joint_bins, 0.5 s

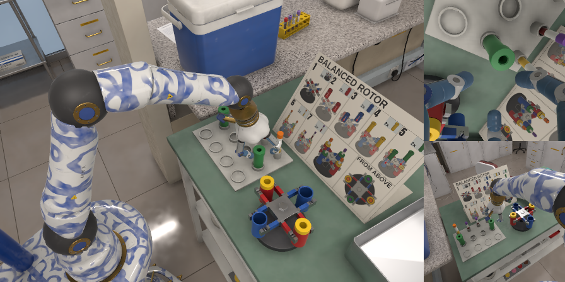R joints 17 19 -8 101 4 43 -2, 535 -209 1023, 28 -13 -95, 87 -39 31, 54, tips 0 -35 147, 31 17 146, -30 17 146. Torso joints 522. Camera 8 -484 1741, 50 43 -76, 59 -81 -7

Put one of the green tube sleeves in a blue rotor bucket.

125 139 133 126 130 117 125 97 128 128 128 128 128 128 128 128 128 128
